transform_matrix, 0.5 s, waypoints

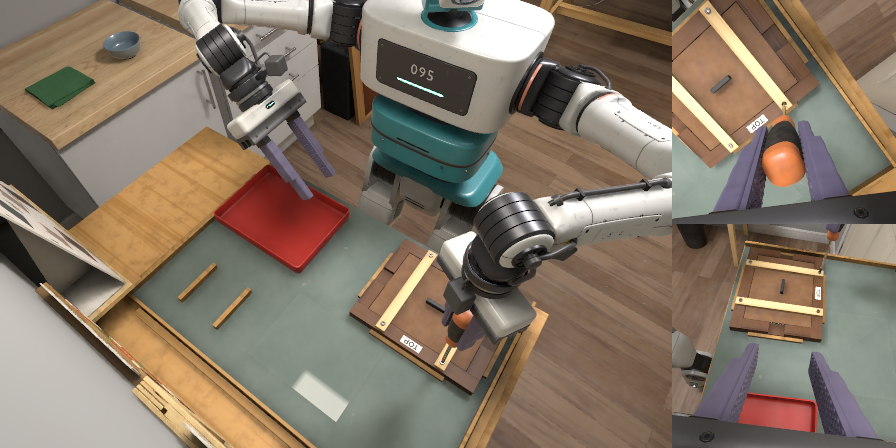R 419 -46 231, 0 67 -74, 100 0 0, 54. L 498 282 181, 1 0 -100, 50 87 0, 31. Base. Camera 800 295 798, -46 -37 -81, -59 80 -2
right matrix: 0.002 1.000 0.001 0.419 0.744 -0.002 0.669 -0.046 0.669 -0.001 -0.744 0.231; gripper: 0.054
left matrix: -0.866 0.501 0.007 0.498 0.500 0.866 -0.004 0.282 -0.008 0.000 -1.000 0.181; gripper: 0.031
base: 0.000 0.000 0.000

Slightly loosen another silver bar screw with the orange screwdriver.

right matrix: 0.002 1.000 0.000 0.420 0.745 -0.001 0.667 -0.046 0.667 -0.002 -0.745 0.230
left matrix: -0.826 -0.563 -0.004 0.499 -0.563 0.826 -0.002 0.284 0.004 0.001 -1.000 0.178; gripper: 0.000
